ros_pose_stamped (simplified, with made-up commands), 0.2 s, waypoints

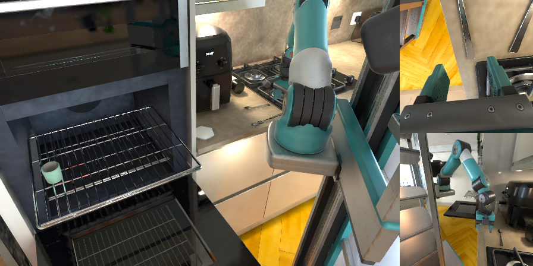R 227 -602 89, 0 1 -100, 67 -74 0, 61. Camera 378 552 704, 15 -80 -59, -98 -19 0
pose: {position: {x: 0.2274, y: -0.6020, z: 0.0887}, orientation: {x: -0.933, y: -0.361, z: -0.001, w: 0.002}}
gripper: {position: 0.0610}

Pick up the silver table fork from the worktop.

pose: {position: {x: 0.2266, y: -0.6056, z: 0.0766}, orientation: {x: -0.932, y: -0.362, z: 0.001, w: -0.001}}
